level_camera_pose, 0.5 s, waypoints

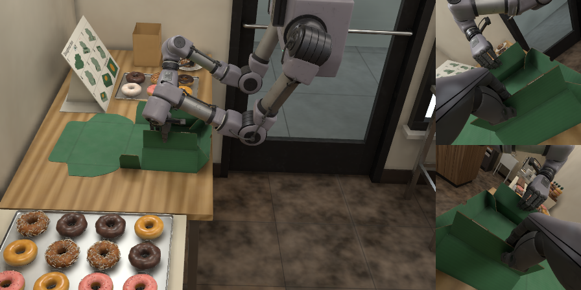R -125 961 1637, 0 100 -5, -7 -5 -100, 0, tips 15 38 124, 21 51 124, 5 52 124, -11 52 123, -29 54 110. L -132 960 1420, 0 99 12, 0 12 -99, 0, tips 15 -38 125, 21 -51 124, 5 -51 125, -11 -52 122, -29 -52 110. Base. Camera 1922, 3 57 82, 100 -5 0
R469740659500600495493495400000t500500500i500500500m500500500r500500500l500500500 L467740605500599512500512401000t500500500i500500500m500500500r500500500l500500500 B500500500

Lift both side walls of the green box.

R470736671491600498493498400000t501508498i500497499m500496498r500495498l500498499 L467737594491599510499510401000t502486495i500502499m500502499r500503499l502504498
